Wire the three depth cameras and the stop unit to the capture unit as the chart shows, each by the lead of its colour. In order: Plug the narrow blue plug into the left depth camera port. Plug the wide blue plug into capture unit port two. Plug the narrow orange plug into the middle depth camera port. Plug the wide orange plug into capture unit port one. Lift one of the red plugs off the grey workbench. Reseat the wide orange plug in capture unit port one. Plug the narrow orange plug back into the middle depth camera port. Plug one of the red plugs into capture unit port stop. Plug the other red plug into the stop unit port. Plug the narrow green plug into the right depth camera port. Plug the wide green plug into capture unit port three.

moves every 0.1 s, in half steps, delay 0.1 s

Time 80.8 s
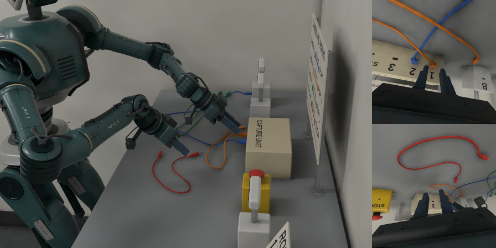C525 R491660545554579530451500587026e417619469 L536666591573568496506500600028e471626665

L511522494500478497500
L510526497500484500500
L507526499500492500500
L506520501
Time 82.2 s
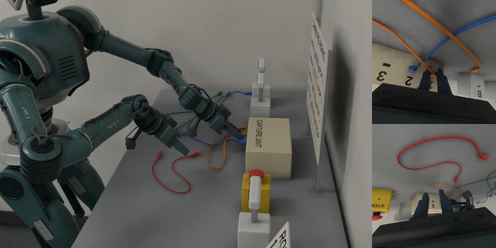C525 R491660545554579530451500587026e417619469 L538672590573568506492500600016e471630656

L499498506500522503500e501488536
L499498506500528503500
L499498506500530503500
L501498504501524502500
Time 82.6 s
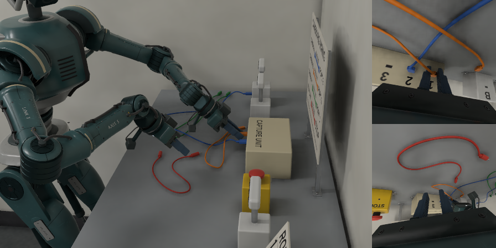C525 R491660545554579530451500587026e417619469 L539672591572569493509500600016e471628663

L504498502
L510500500
L514500498
L519500497
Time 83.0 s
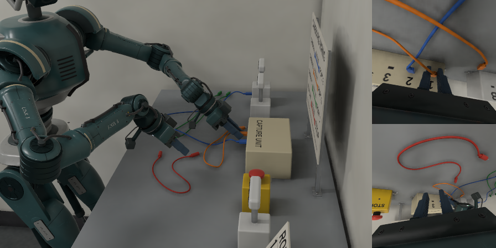C525 R491660545554579530451500587026e417619469 L539672591571570488517500599016e470627667

L522500498
L524500498
L529500497
L503502500499500498500
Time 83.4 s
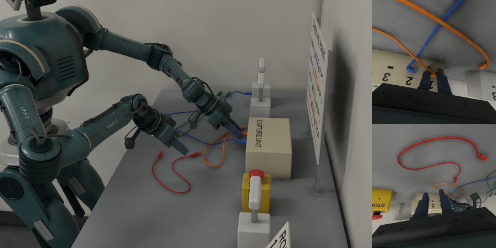C525 R490660545554579530451500587026e417619469 L539672591570570489516500599016e470627666

hold
hold
hold
hold
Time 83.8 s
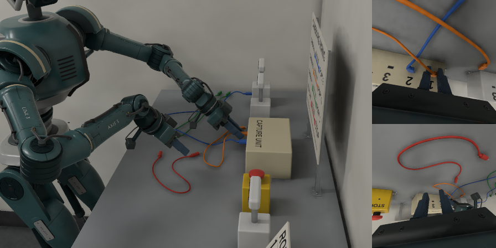C525 R491660545554579530451500587026e417619469 L539672591571570488516500599016e470627666

hold
L500500500
L497500503
L496500501
hold
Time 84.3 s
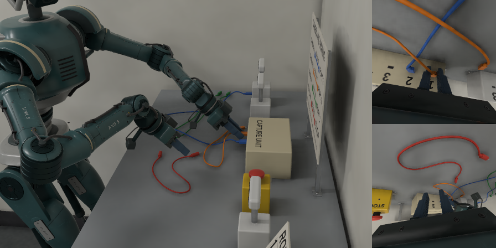C525 R491660545554579530451500587026e417619469 L539672591571570488517500599016e470627666

L496500501502500499500
hold
L496500501500500500500
hold
hold
L494500502
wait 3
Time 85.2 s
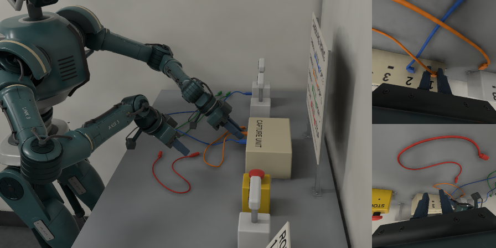C525 R491660545554579530451500587026e417619469 L539672591571569488517500599016e470627667

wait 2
L487500503
L481500503
L476500502
L474500503
hold
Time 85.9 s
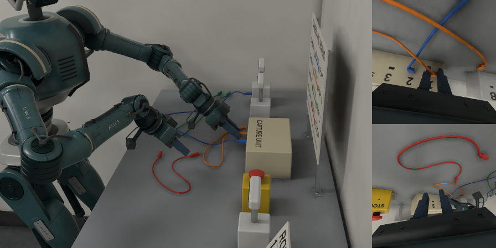C525 R491660545554579530451500587026e417619469 L538672592571569488517500599016e469628668

hold
hold
hold
hold
L504500499
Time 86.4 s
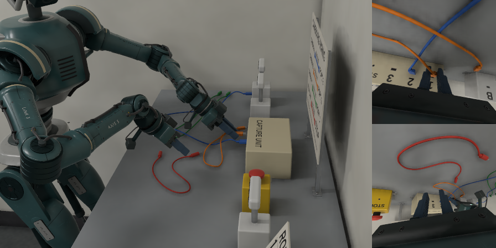C525 R491660545554579530451500587026e417619469 L535672592571569488517500599016e469628668

L509500498
L512498498
L512498498
L513500497
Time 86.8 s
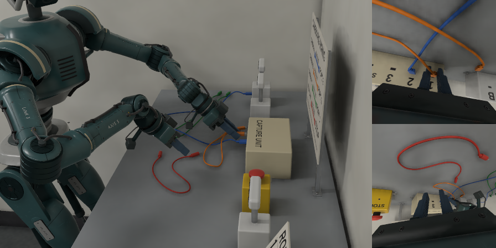C525 R491660545554579530451500587026e417619469 L537672592571569488517500599016e469628668

L513500497
L513500497
L516500497
L520500496499502498500
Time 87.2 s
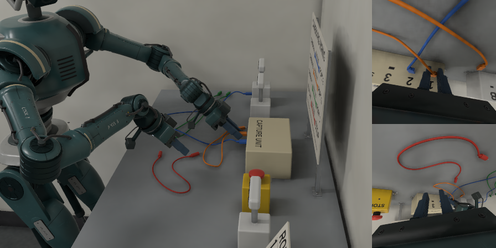C525 R491660545554579530451500587026e417619469 L538672591571570488516500599016e470628667

L522500495
L520500496
L525500495
L503502500500500500500
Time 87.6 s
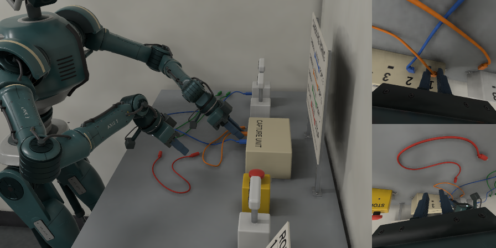C525 R491660545554579530451500587026e417619469 L539672591570570488517500599016e470628666

hold
hold
hold
hold
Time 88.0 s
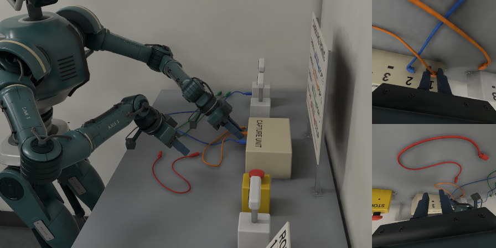C525 R491660545554579530451500587026e417619469 L539672591570570488516500599016e470628666

hold
L500500500500502497500
L497500500
hold
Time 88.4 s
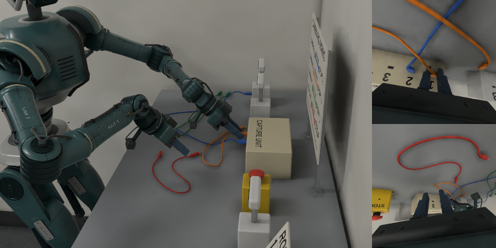C525 R491660545554579530451500587026e417619469 L539672591571569488517500599016e470628666

hold
L496500498500500500515
L494500499500500500511
hold
hold
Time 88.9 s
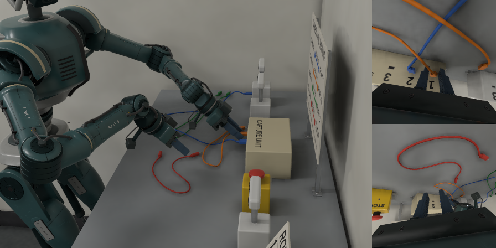C525 R491660545554579530451500587026e417619469 L539672591571569488517500599024e470628666

L498496501
L480478504
L462460513500498500500
L466456544499486506500
